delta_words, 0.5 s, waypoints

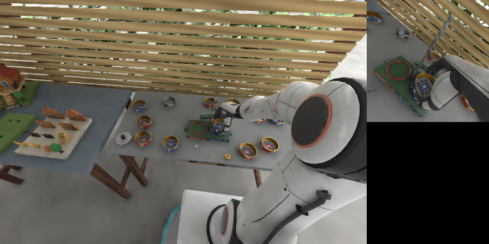R 215 649 516, -10 99 -1, -13 0 99, 83, tips 21 14 177, 34 118 178, 9 119 178, -14 61 79, -31 59 72. Base. Camera 736, 0 77 63, 100 0 0

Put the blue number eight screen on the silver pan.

R down 4 tipaway 0 open 4t500498500i500503500m500503500r500500500l501499501 B500500500
